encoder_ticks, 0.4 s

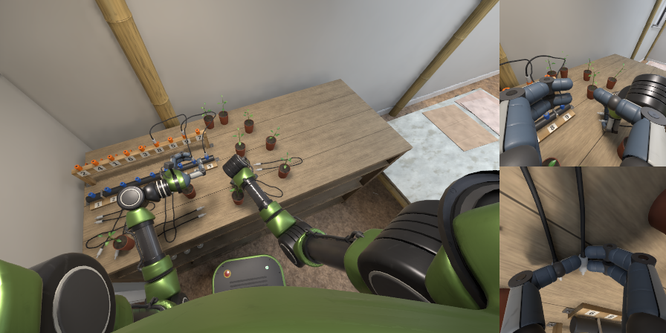R joints -29 10 84 -30 -74 -110, 530 -13 858, 0 14 -99, -82 57 8, 5, tips 0 -11 125, 12 11 128, -12 11 130. L joints 18 -13 122 82 -91 26, 508 139 1124, 85 -49 -17, -50 -87 0, 27, tips 0 23 130, 12 -21 130, -12 -21 131. Torso joints 718. Base. Camera 97 -8 1708, 51 -7 -86, -13 -99 0
1718,2163,3004,1705,1208,791,5,0,-11,125,12,11,128,-12,11,130,2253,1896,3441,2986,1014,2338,27,0,23,130,12,-21,130,-12,-21,131,718,0,0,2048

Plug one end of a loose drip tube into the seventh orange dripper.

1724,2161,3039,1720,1172,786,0,0,-5,124,12,5,126,-12,3,127,2254,1894,3442,2987,1014,2337,27,0,23,130,12,-21,130,-12,-22,131,718,0,0,2048
